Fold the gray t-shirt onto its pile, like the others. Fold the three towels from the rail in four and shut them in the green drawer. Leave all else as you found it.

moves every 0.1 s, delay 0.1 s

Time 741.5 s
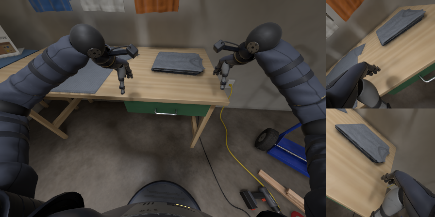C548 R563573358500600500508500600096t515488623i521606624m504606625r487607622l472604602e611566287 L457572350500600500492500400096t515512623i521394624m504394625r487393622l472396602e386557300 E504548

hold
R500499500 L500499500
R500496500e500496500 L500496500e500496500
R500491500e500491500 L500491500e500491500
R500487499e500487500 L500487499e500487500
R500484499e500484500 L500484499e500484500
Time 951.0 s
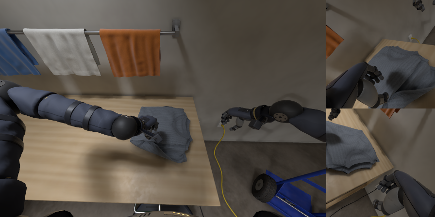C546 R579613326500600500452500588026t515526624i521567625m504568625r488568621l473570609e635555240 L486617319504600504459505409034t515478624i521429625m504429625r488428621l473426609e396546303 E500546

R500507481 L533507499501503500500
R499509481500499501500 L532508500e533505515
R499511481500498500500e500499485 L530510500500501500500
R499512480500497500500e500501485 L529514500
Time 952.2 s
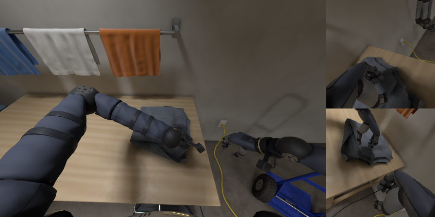C546 R576629302500600500446500584026t515526624i521567625m504568625r488568621l473570609e635551223 L521634320502600504455505411034t515478624i521429625m504429625r488428621l473426609e435561316 E500546

hold
hold
R499500500
hold
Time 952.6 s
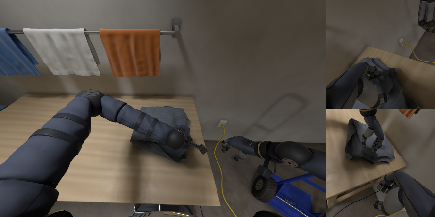C546 R576631299500600500445500583026t515526624i521567625m504568625r488568621l473570609e635550222 L524636320502600504455505411034t515478624i521429625m504429625r488428621l473426609e437563316 E500546

L500500500
L499502501
L499504501
L498506502
L498507502
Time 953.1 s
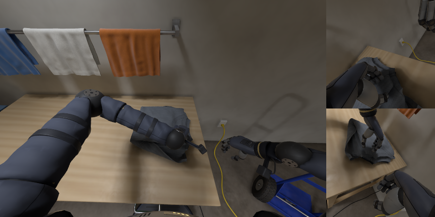C546 R576631299500600500445500583026t515526624i521567625m504568625r488568621l473570609e635551222 L523637320502600504455505411034t515478624i521429625m504429625r488428621l473426609e437563316 E500546

L498507502
L498506502
L498506502
L498505501501499500500
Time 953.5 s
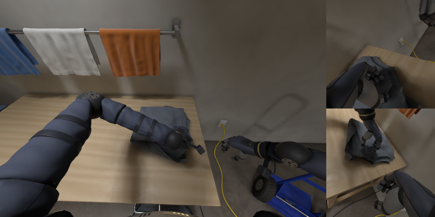C546 R576631299500600500445500583026t515526624i521567625m504568625r488568621l473570609e635551222 L523640321503600504455505411034t515478624i521429625m504429625r488428621l473426609e436565315 E500546

L499503501
hold
hold
hold
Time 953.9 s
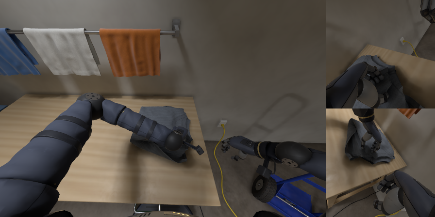C546 R576631299500600500445500583026t515526624i521567625m504568625r488568621l473570609e635551222 L522642322502600505456506410034t515478624i521429625m504429625r488428621l473426609e436566315 E500546

hold
L500501500
hold
hold
L499501500
hold
L500501500
L500501500
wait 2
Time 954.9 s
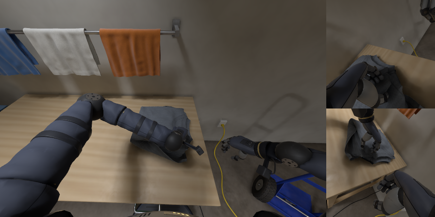C546 R576631299500600500445500583026t515526624i521567625m504568625r488568621l473570609e635551222 L522642322503600505456506410034t515478624i521429625m504429625r488428621l473426609e436567315 E500546

L500502500
hold
Lm500499501
Lt500500501
L500501500
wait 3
Lt500493500i500504500m500506500r500504500l500505500
hold
Li500504500r500504500l500505500
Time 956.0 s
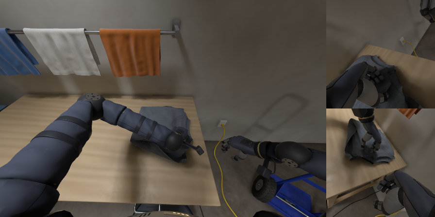C546 R576631299500600500445500583026t515526624i521567625m504568625r488568621l473570609e635551222 L523642322502600505456506410031t515476625i521430625m504431626r488430621l473428609e436567315 E500546

Lt500492499i500505500m500506499r500504500l500505500
L499501500t500493499m500506499r500504500
Lt501493499i500505500r500504500l500504500
Lt501494500i500505500m500505500r500504500l500504500
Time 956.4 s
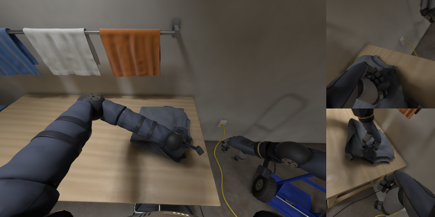C546 R576631299500600500445500583026t515526624i521567625m504568625r488568621l473570609e635551222 L522642322502600505456506410018t515469625i521435625m504437625r488435621l473434609e436567315 E500546

L500501500i500505500m500505500r500504500l500504500
L500502500t500495500i500506500m500505500r500504500l500504500
Lt500494500i500506500m500506500r500505500l500504500
Lt500493500i500506500m500506500r500505500l500504500
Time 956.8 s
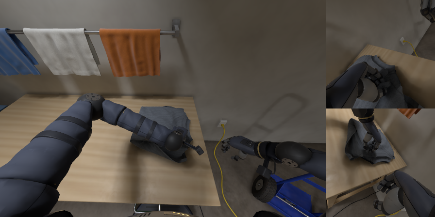C546 R576631299500600500445500583026t515526624i521567625m504568625r488568621l473570609e635551222 L522642322503600505456506410010t515465625i521440626m504441626r488439621l473439609e436567315 E500546

Lt500493499i500507499m500506499r500505500l500504500
L499501499t500491499i500508499m500502499r500505500l500504500
Li500508499r500506500l500504500
L500502499t500496498i500506499m500502499r500507500l500505500
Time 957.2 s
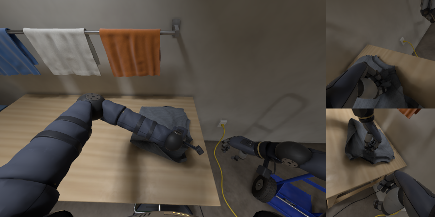C546 R576631299500600500445500583026t515526624i521567625m504568625r488568621l473570609e635551222 L522642322503600505456506411003t515462626i522444627m504444626r487444622l472444609e436567315 E500546

Lt501483494i499510496m501506498r500509499l500507500
Lt503471487i498516493m501510496
L499501499t504461481i498519491m501511495
L499501499
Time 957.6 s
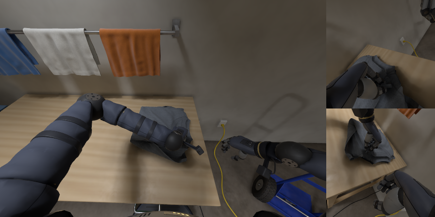C546 R576631299500600500445500583026t515526624i521567625m504568625r488568621l473570609e635551222 L523642322503600505456506411001t515463626i521448626m504447625r487450623l472451609e436567315 E500546

hold
hold
L500502500
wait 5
L499501500
hold
hold
L499502500
hold
hold
hold
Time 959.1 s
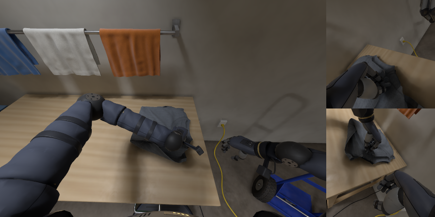C546 R576631299500600500445500583026t515526624i521567625m504568625r488568621l473570609e635551222 L522642322503600505456506411000t514461625i519445627m504446625r487451622l472451609e436567315 E500546

L499499501
L499495501
L498492501
L498490501499500501500
L499490501
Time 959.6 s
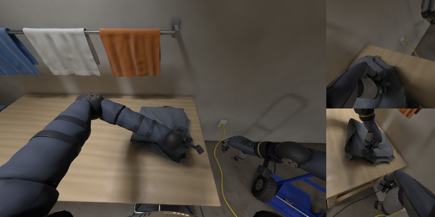C546 R576631299500600500445500583026t515526624i521567625m504568625r488568621l473570609e635551222 L522640322502600505456506410000t514461625i519445627m504446625r487452622l472451609e435566315 E500546

L499490501
L499491501
L499492501
hold
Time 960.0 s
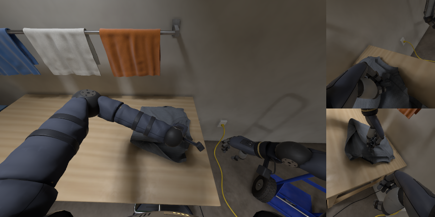C546 R576631299500600500445500583026t515526624i521567625m504568625r488568621l473570609e635551222 L521636323502600504456505411000t514461625i519445627m504446625r487452622l472451609e434563316 E500546

hold
hold
hold
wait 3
L499494501
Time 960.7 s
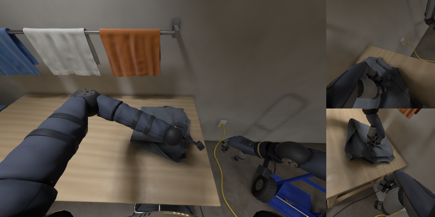C546 R576631299500600500445500583026t515526624i521567625m504568625r488568621l473570609e635551222 L521635323502600504456505411000t514461625i519445627m504446625r487452622l472451609e434562316 E500546

L498489502e496489501
L497486503
L497486503
L496485504500501499500
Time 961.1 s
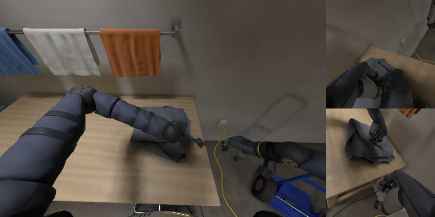C546 R576631299500600500445500583026t515526624i521567625m504568625r488568621l473570609e635551222 L520631324502600504456505411000t514461625i519445627m504446625r487452622l472451609e433559316 E500546

L495484506
L495484507
L494484507
L493485508500501499500e489487498
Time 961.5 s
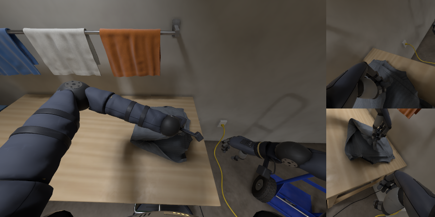C546 R576631299500600500445500583026t515526624i521567625m504568625r488568621l473570609e635551222 L519624326503600504455505411000t514461625i519445627m504446625r487452622l472451609e429555315 E500546

L492485509499502498500
L490484511498503498500
L488485513498503498500
L487487515498503498500
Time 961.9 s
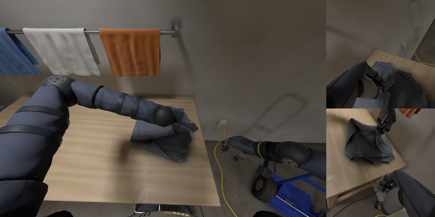C546 R576631299500600500445500583026t515526624i521567625m504568625r488568621l473570609e635550222 L515617331505600502452505412000t514461625i519445627m504446625r487452622l472451609e423550314 E500546

L488488515498503497500
L488490515499504497500
L488493514500504498500
L488494514500503497500e486495494
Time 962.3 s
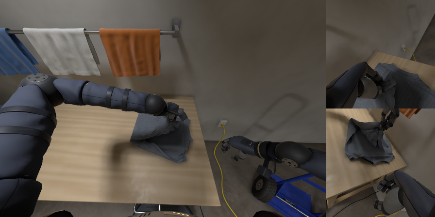C546 R576631299500600500445500583026t515526624i521567625m504568625r488568621l473570609e635550222 L510612337509600500447505415000t514461625i519445627m504446625r487452622l472451609e414547312 E500546

L488495514500503497500
L488496514500503497500
L489497513500502497500
L489498513500502497500
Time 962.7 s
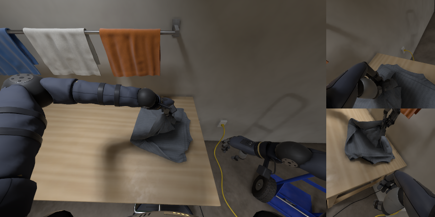C546 R576631299500600500445500583026t515526624i521567625m504568625r488568621l473570609e635551222 L505610343513599500444507417000t514461625i519445627m504446625r487453622l472451609e407546309 E500546

L490498512500503497500
L491499511
L492499510501501498500
L495499506501501499500
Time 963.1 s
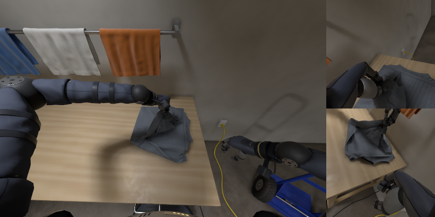C546 R576631299500600500445500583026t515526624i521567625m504568625r488568621l473570609e635551222 L501610348517599499442509419000t514461625i519445627m504446625r487453622l472451609e403546307 E500546

hold
L500500500
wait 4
R500501500 L500501500
Re500497502 Le501496501
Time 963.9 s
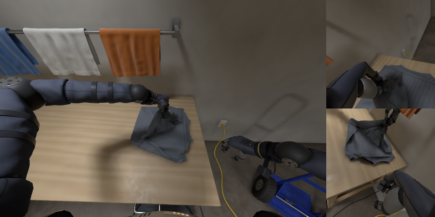C546 R576631299500600500445500583026t515526624i521567625m504568625r488568621l473570609e635551222 L500609350518598500441510420000t514461625i519445627m504446625r487453622l472451609e402547306 E500546

Re501493504 Le501494501
Re501489507 L500500500e502493502
Re501486509 Le501494502
Re501485510 Le501494501
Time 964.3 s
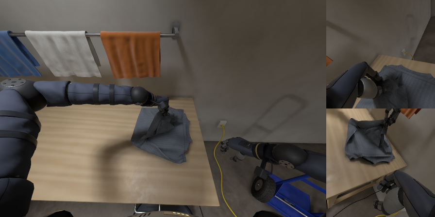C546 R576635299500600500445500583026t515526624i521567625m504568625r488568621l473570609e635552224 L500613350517598500441510420000t514461625i519445627m504446625r487453622l472451609e402548307 E500546

Re501486510 Le501495501
Re501487509 Le501495501
Re500488509 Le501494501
R500499500e500489509 L500499499e501494500
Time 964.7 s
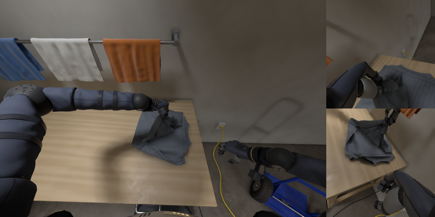C546 R576642299500600500445500583026t515526624i521567625m504568625r488568621l473570609e635553229 L500621350518598500441510420000t514461625i519445627m504446625r487453622l472451609e403554307 E500546

Re500490507 Le501495500
Re500493505 Le501497500
hold
hold
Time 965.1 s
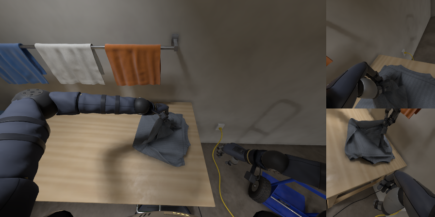C546 R576648299500600499445501583026t515526624i521567625m504568625r488568621l473570609e636555232 L500627349517598500441510420000t514461625i519445627m504446625r487453622l472451609e404557308 E500546

hold
hold
hold
R492502499500502500500t500498500i500502500m500502500r500502500l500502500
R483504499500504500500
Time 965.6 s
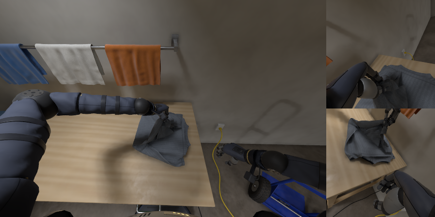C546 R576648299500600500445500583026t515526624i521567625m504568625r488568621l473570609e635555232 L500627349518598500441510420000t514461625i519445627m504446625r487453622l472451609e404557308 E500546

R478506499500506500500
R475506499500507500500
R473506499500507500500
R471506499500508500500e495515531
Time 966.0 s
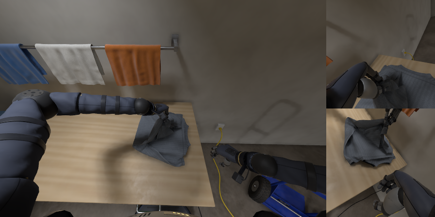C546 R567650299500600500452500588030t515524624i521569625m504569625r488570621l473572609e635559240 L500627349518598500441510420000t514461625i519445627m504446625r487453622l472451609e404557307 E500546

R469507500501508500500e491519536
R467507500501508500500e488523537
R466508500500509500500e484528537
R466507500500509500500e480529537
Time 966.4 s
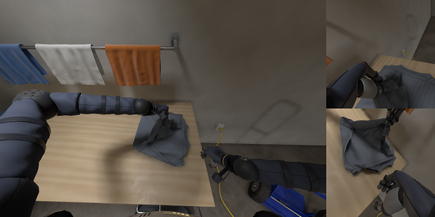C546 R554654299500600500463500593030t515524624i521569625m504570625r488570621l473572609e631568255 L500627349517598500441510420000t514461625i519445627m504446625r487453622l472451609e404557308 E500546

R467507500501508500500e477530535
R467507500501508500500e474531532
R468507500501508500500e473530528
R470506501501507500500e472528524
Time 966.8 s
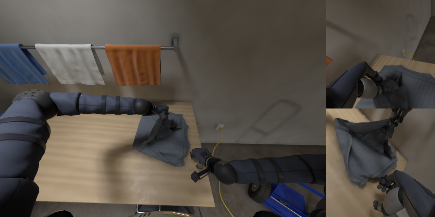C546 R539657299500600501475499597030t515524624i521569625m504570625r488570621l473572609e622581270 L500627349517598500441510420000t514461625i519445627m504446625r487453622l472451609e404557308 E500546

R472505500501506500500e473526520
R474505499501506500500e473524517
R477504500502505500500e475520513
R481504500501504500500e479516509
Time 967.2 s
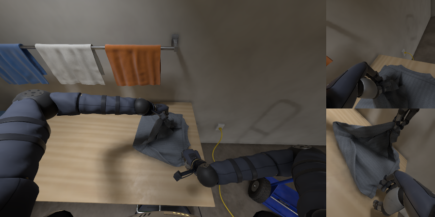C546 R527659299500600502485498599030t515524624i521569625m504570625r488570621l473572609e609592279 L500627349518598500441510420000t514461625i519445627m504447625r487453622l472451609e404557307 E500546

R489502500e488509505 L500500500
Re496503502
hold
hold
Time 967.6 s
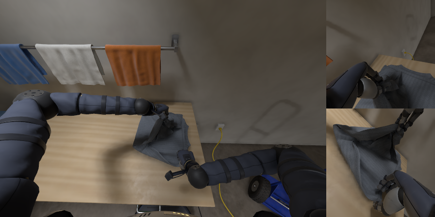C546 R521661300500600503489497599030t515524624i521569625m504570625r488570621l473572609e604597282 L500627349518598500441510420000t514461625i519445627m504447625r487453622l472451609e404558308 E500546

R501503501
R501505501
R502507501
R502507502
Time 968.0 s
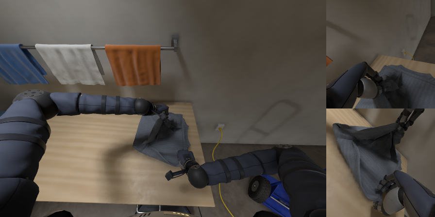C546 R522662300500600503489497599030t515524624i521569625m504570625r488570621l473572609e604597281 L500627349518598500441510420000t514461625i519445627m504447625r487453622l472451609e404557308 E500546

R502508502
R502508502
R503508502
R502508501501500501500
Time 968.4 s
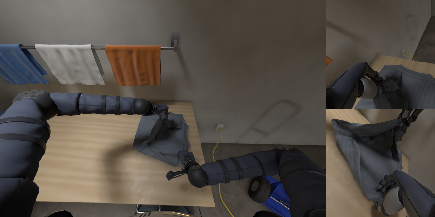C546 R522665301500600503489497599030t515524624i521569625m504570625r488570621l473572609e604598280 L500627349518598500441510420000t514461625i519445627m504447625r487453622l472451609e404557308 E500546

R502507501
R502506501
hold
R501502501
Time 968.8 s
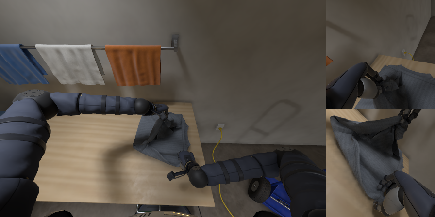C546 R523668302499600505489495599029t515524624i521569625m504568625r488570621l473572609e605598279 L500627350518598500441510420000t514461625i519445627m504447625r487453622l472451609e404558308 E500546

Rm500502501
hold
hold
Rm500503501
R500502501
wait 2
Rm500503501
R500502501
Rm500504501
hold
R501502501
Rm499504500
